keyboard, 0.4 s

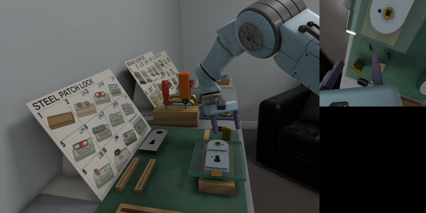R 164 338 669, 9 94 -32, -96 0 -27, 72. Base. Camera 403, -3 34 94, 100 8 0

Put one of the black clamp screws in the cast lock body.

> d2 f17 s3 e1 x40
